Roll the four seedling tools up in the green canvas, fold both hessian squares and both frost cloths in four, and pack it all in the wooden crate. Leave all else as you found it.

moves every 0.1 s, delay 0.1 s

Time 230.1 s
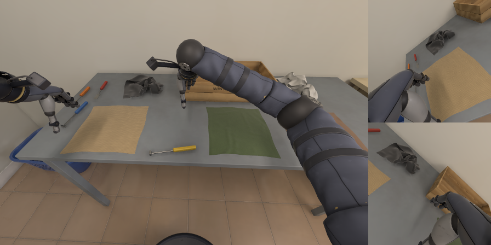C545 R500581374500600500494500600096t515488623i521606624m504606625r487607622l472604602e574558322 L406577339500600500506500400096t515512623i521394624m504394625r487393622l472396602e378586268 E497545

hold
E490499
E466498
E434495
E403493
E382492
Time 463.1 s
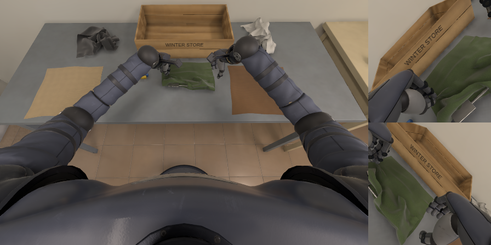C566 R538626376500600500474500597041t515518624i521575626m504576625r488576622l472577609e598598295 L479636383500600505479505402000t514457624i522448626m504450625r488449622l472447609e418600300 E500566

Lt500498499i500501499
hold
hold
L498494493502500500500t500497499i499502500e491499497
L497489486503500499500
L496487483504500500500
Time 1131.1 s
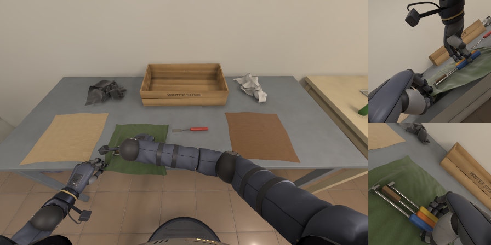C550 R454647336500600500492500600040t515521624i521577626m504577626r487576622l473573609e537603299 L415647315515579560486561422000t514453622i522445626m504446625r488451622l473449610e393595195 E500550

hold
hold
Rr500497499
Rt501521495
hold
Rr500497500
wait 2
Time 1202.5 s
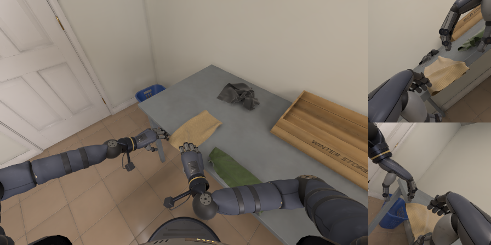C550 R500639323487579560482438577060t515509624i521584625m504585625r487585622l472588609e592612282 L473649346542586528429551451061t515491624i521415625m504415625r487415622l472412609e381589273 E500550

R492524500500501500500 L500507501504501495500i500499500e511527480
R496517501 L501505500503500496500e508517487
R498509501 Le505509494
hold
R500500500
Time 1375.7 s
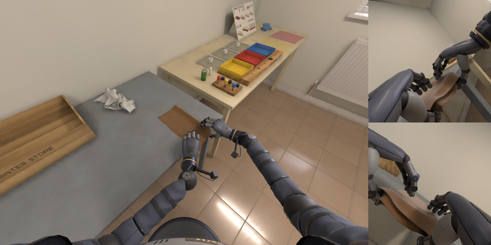C550 R530654371437567540444425536060t515509625i521583625m504584625r487584621l474583611e589620271 L516653353508570571491572431052t515486624i521419625m504419625r487420622l473419610e449632248 E500550

R501497498t500503500i500495500m500495500r500495500l499508498 L504498502t500500501i500501500r500503500
R501498498t500504500i500496500m500496500r500496500 Lt500495500i500503500m500502500r500503500l500503500
R502498498t500505500i500495500m500495500r500495500 L500500498t500498500i500502500m500502500l500501500
Ri500495500m500495500r500495500 L499499497i500505500m500505500l500502500
R502498499t500509500i500495500m500495500r500495500 L499499497t500496500i500505500m500505500r500504500l500503500
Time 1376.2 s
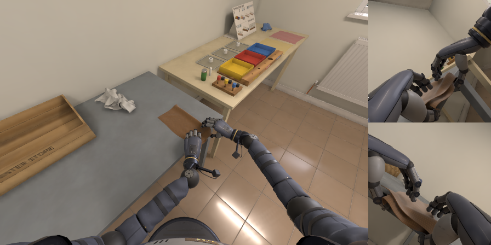C550 R531652370437567540444426536048t515514625i521577625m504577625r487577622l473590609e590620270 L517652354509570571491572431044t515481625i521423625m504421625r487425622l473423610e450632249 E500550

R502498498t500504500i500495500m500495500r500495500 L500499498i500505500m500505500l500503500
R503499498t500504500i500495500m500495500r500495500 L500499498t500495500i500504500m500505500r500505500l500504500
R502499499t500504500i500495500m500495500r500496500 L500499497t500496500i500505500m500505500l500504500
R502498499t500505500i500495500m500495500r500495500 L500499497t500495500i500504500m500505500r500506500l500504500
R502499499500500499500t500505500i500496500m500495500r500495500 L500499498t500495500i500505500m500505500l500505500
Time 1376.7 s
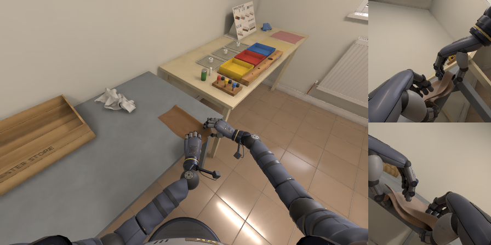C550 R532651369437567540444425536031t515522625i521568625m504568625r488569622l473591609e591619269 L517652352509570571491572431029t515475625i521432625m504430625r487431622l473429610e449632247 E500550

R501500499t500505500i500495500m500495500r500495500 L499499498499500500500t500495500i500505500m500505500r500506500l500505500
R501500498499500499500t500505500i500495500m500495500r500495500 L499500498t500495500i500505500m500505500l500505500
R502499498t500506500i500495500m500495500r500495500 L500500498499500500500t500495500i500505500m500505500r500505500l500506500
R502499499500500499500t500505500i500495500m500496500r500495500 L500499498t500495500i500505500m500505500
R502500499500500499500t500506500i500495500m500495500r500495500 L500499498499500500500t500495500i500505500m500505500r500505500l500506500
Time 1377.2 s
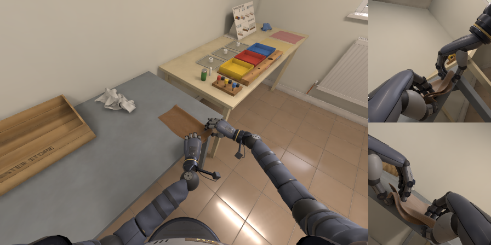C550 R533651368438568540443427537015t515530625i521560626m504560626r488561622l472591609e593619268 L517651351509571570491571430014t515467625i521439625m504438625r487440622l472437610e449632246 E500550

R502500499499500499500t500506500i500496500r500496500 L500500498t500495500i500504500m500505500
R501499499t499506500i500494500m500494500r500495500 L500500498499500500500t500493498i500504499m500502499r500505499l500505500
R500499499t499506500i500494500m500494500r500495500 Lt501485495i499508497m500504498r500505499l500505500
Rt500506499i500494499m500494499r500495500 L500500499t502480492i499511496m500506498r500505500
Rt500507499i500493498m500494499r500495500
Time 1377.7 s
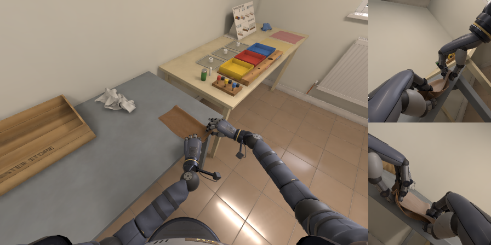C550 R534651368439569539442428538001t515537625i521554626m504553626r488553622l472591609e594618268 L517651350508572569491570429001t515460624i521444625m504443625r487447621l472445610e449632246 E500550

Rt500509499m500494499r500495500
Rt501511497i499494498m501497499r500496500 L500500500l500501500
R501501500t501519493i498489496m501495497l500499500
Rt502526489i498485494m501492495
Rt502525490l500499500
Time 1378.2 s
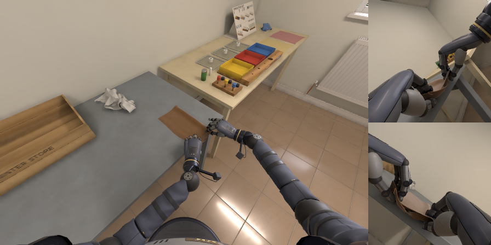C550 R534651368439569539442428537000t515539626i522554626m504552627r488547622l472590609e594618268 L517651350509572569491570429001t515460624i521444625m504444625r487449622l472447610e450632246 E500550

Rl500498501 Li499511496
hold
Le494500508
Rl500501500 L500500500e483499522
Le476496532
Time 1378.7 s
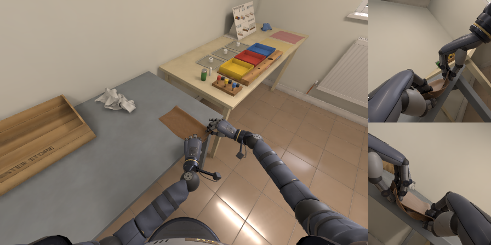C550 R534651368439569539442428537000t516540625i523553626m503552626r488547622l472588610e594618268 L517651350509572569491570429001t515460624i521445625m504444625r487449622l472447610e446632250 E500550

L500500501499500500500e476493536
Le479490538
L500500500e482487538
Le485485537
Le488483537
